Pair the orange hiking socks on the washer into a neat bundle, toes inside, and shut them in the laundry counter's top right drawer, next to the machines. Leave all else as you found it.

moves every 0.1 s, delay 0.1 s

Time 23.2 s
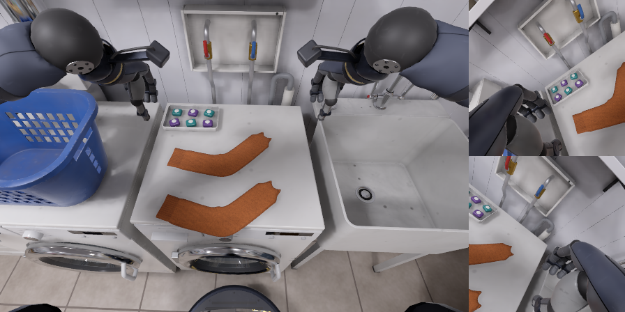C554 R547585348500600500500500600042t515519624i521575625m504575625r488576622l472578609e619554291 L452585349500600500500500400042t515481624i521425625m504424625r488424622l473422609e379551291 E500554

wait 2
R496507498500499500500t500502500i500499500r500497500l500498500 L500507496500499500500t500498500i500501500r500503500l500502500
R491515495501498500500t500511498i500495499m500497499 L500515491500498500500t501489498i500506499m500503499
R484527492501496500500t500504500i500498500m500499500 L499527484501496500500t500496500i500502500m500501500r500502500
R478535489501494500500t501511498i500494499m500496499 L498536479502494500500t501487498i500506499m500504500
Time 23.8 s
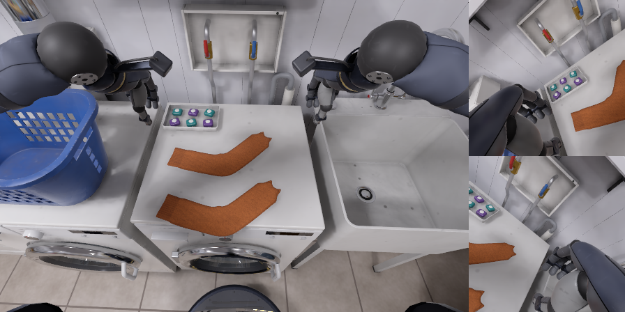C554 R544589347500600501498499600034t515524623i521573625m504574625r488574622l472576609e619555291 L452589346500600500502500400034t516476623i521428625m504426624r488426622l472424609e378552290 E500554

R475542487501493500500t500495501i500501501m500499501 L498542475501493500500t499505501i500499501m500501501
R474545486502493500500 L499545474501493500500t499505501
R475547487502494501500e490523506 L499547475501494500500e499519493
R477548488501495501500 L499548478501495500500i500499500e500519494
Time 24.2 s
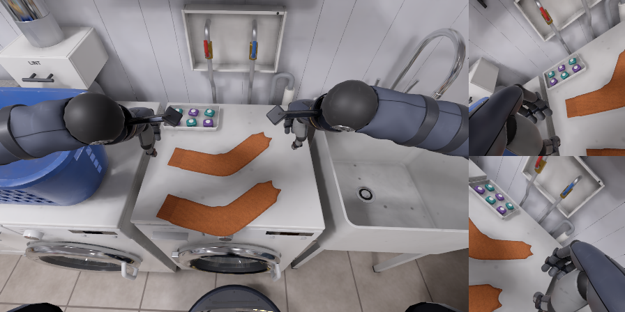C554 R532610341500600503487497599037t515521624i521573626m504573626r488573622l472576609e615566294 L451610335500600503513503401035t515478624i521428626m504427625r488427622l472424609e376562286 E500554

R483549490501496500500 L499549482501496500500
R487551493 L500551486
R489553494 L500553489
R491553495 L499553491e505522495
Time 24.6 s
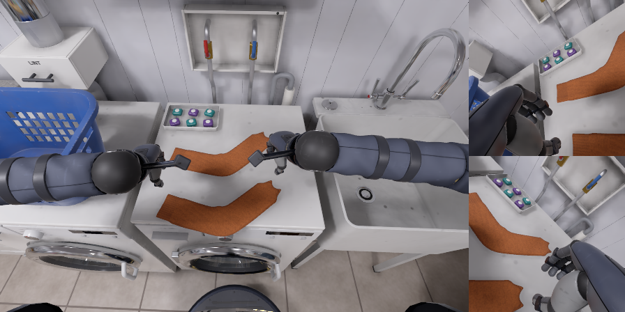C554 R526632338500600503484497599038t515521624i521573626m504573626r488573622l472576609e610578294 L451632328500600504516504401036t515479624i521428626m504427625r488427622l472424609e377572283 E500554

R492551496 L499551492e506521496
R493547496 L500547492e506520497
R494536497 L500536493500500500500
R496523498 L500523496
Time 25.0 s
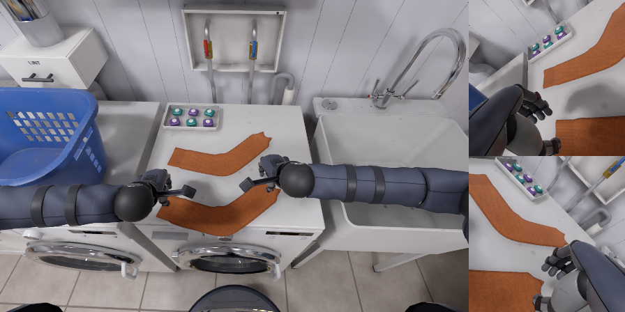C554 R523651336500600503484497599038t515521624i521573626m504573626r488573622l472576609e605588293 L451651325500600503516503401036t515479624i521428626m504427625r488427622l472424609e379580282 E500554

R499511499 L500511498
R500503499
hold
R500500500
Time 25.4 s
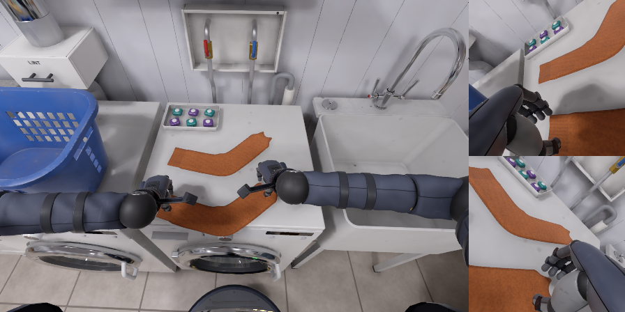C554 R522654336500600504484496599038t515521624i521573626m504573626r488573622l472576609e605590292 L451654325500600504516504401036t515479624i521428626m504427625r488427622l472424609e379582282 E500554

R500501500e500497502 L500501500
R499508500 L502508499
R499517499 L504517498
R499523498 L504523498
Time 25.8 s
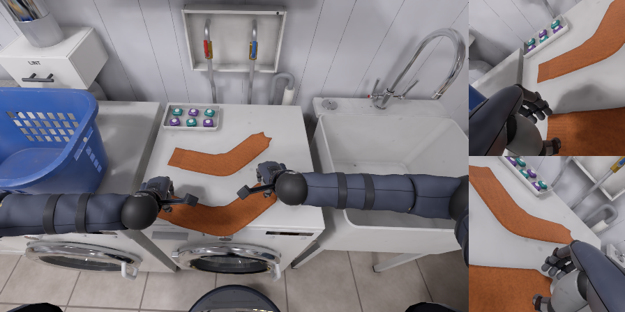C554 R522658336500600504484496599038t515521624i521573626m504573626r488573622l472576609e604591292 L452658324500600503516503401036t515479624i521428626m504427625r488427622l472424609e381584282 E500554

R499524499 L503524498
R499520500 L502520499
R500514500 L501514500e506505503
L500507500
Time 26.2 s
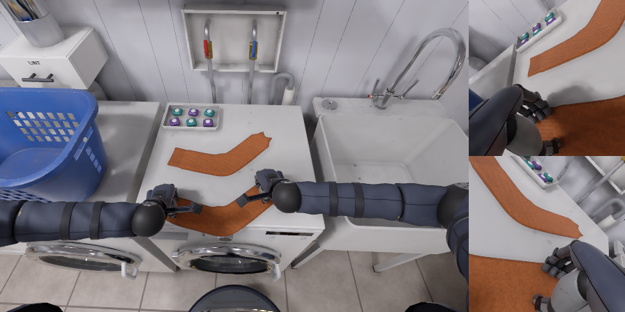C554 R522665336500600504484496599038t515520624i521573626m504573626r488573622l472576609e602594291 L453665324500600504516504401037t513479624i521428626m504427625r488427622l472424609e383588282 E500554

R501505500
Lt503501501
hold
Lt503502501
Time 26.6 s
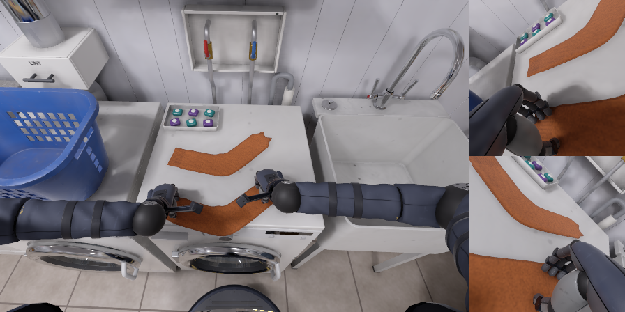C554 R522666336499600504484496599037t515521624i521573626m504573626r488573622l472576609e602595292 L453665325500600503516503401036t513478624i521428626m504427625r488427622l472424609e383587283 E500554

R501505502 L499507501t504502501
R501505504t501499501 L499506505
R501505508 L499506509
R501504514 L499506515t505501500
R502505518e497496506 L500506519t505498500
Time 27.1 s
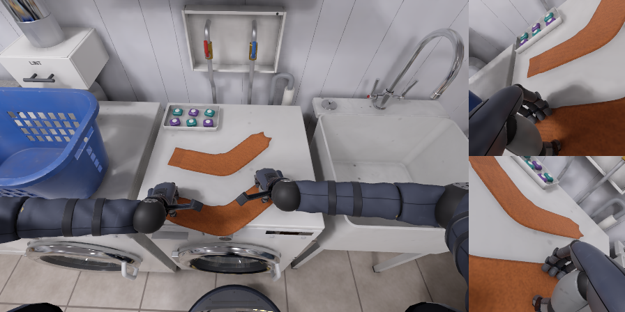C554 R522665338499600503484497599040t515518625i521573626m504573626r488573622l472576609e601594293 L453665327500600503516503401041t513483625i521428626m504427625r488427622l472424609e384587285 E500554

R502505519t501504500 L499505522t505495500
R502504518t501505500 L499505521t503496500i500501500r500502500l500502500
R502504518t500506500 L500505521t500491499i500504500m500502500r500506500l500507500
R502504518 L500504521t500487498i500506499m500503499r500506500
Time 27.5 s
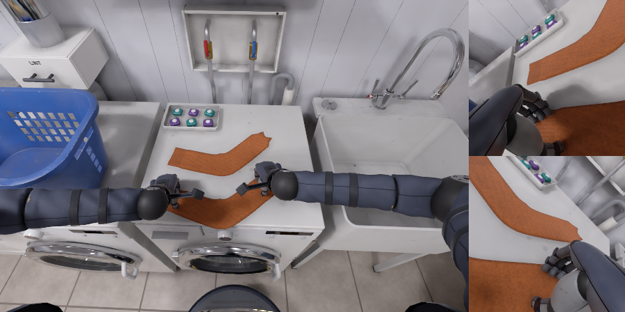C554 R522665345499600503484497599040t516518625i521573626m504573626r488573622l472576609e600593295 L453665335500600503516503401041t516484625i521428625m504427625r488428622l472425609e386587287 E500554

R501503518 L499504520t500485498i500506499m500504499r500505500
R501503516t500504500 L499503518t500491499r500504500l500503500e506498508
R501503512t500503499 L499502514t500498500m500502500r500503500l500503500
R502501507 L500500509m500502500r500503500l500504500
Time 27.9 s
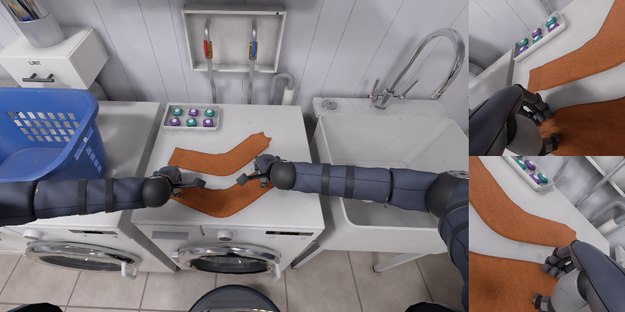C554 R522665351500600503484497599036t515522625i521573626m504573626r488573622l472576609e598592297 L453665342500600503516503401023t516471623i521434625m504431624r488434622l472432609e388586290 E500554

R501496503 L500495504t500503501r500503500
R500487503 L500487502m500501501
R500478503t499499500e504487505 L499479502l500501500
R499476509500499500500t499497501 L498477507500499500500t499506501i500493501m500494501r500490500l500490500
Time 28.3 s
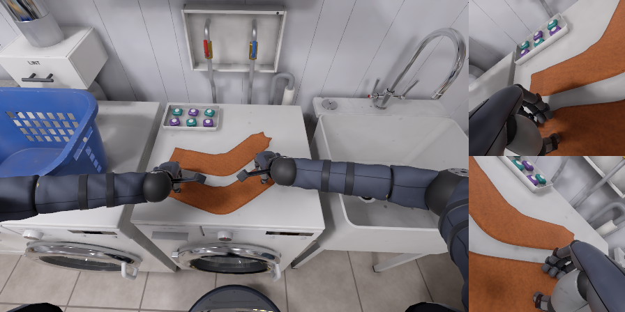C554 R522662352500600503484496599034t516524624i521573626m504573626r488573622l472576609e599589297 L453662343500600503516503401025t516473624i521435625m504433625r488438622l472435609e387584289 E500554

R498481521499498500500 L498481518500498500500r500491500
R496487534499498500500t500498500 L497487528499498500500r500491500
R495492545499498500500 L496492537499498500500t500502500
R494494549499497500500 L495495541499497500500i500499500l500499500e512493516
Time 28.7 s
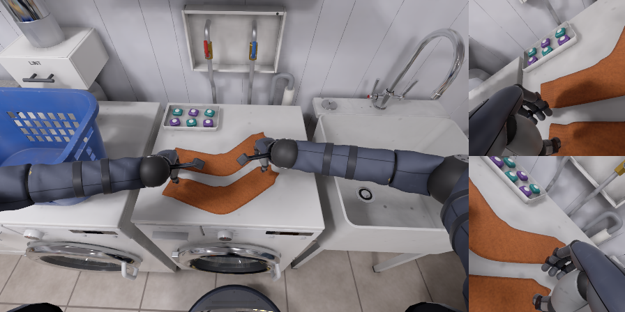C554 R522655361500600503482497598037t515521625i521573626m504573626r488573622l472576609e597585301 L452655350500600503518503402036t515479625i521428625m504427626r488429622l472426610e387581292 E500554

R494495549499497500500 L496495541499497500500e514493517
R494494548499497500500 L496494540499497500500e514494516
R494494547500497500500 L495495539499497500500e515495515
R495495542500498500500 L496495535
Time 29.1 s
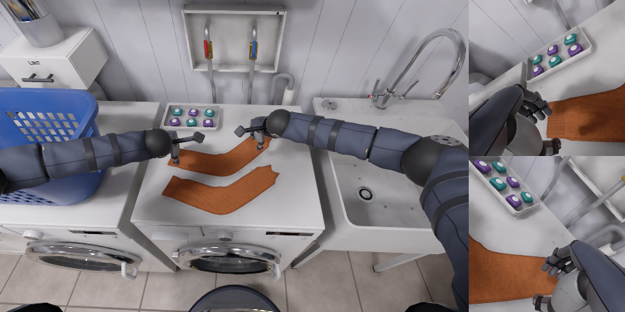C554 R519652384500600500477500597037t515521624i521573626m504573626r488573622l472576609e583580311 L450652369500600501523501403037t515479625i521427626m504427626r488427622l472425610e395578300 E500554

R496497532500499500500 L497496526500498500500
R498498519500499500500 L498498515
R500499507
hold
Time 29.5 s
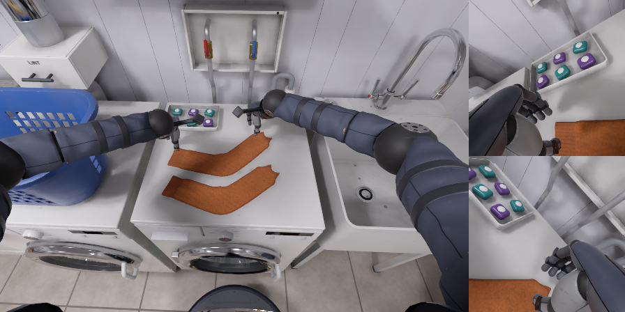C554 R518651395500600499475501597037t515521624i521573626m504573626r488573622l472576609e575580313 L449651379500600500525500403037t515479625i521427626m504427626r488427622l472425610e398577303 E500554

R500500499
hold
hold
R500511499 L500511499
